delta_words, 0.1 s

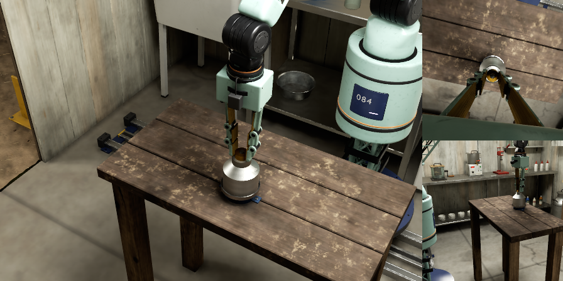R 78 958 1123, 0 100 0, 88 0 -47, 36. Camera 1124, 0 64 77, 100 0 0

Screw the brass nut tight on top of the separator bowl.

R open 15
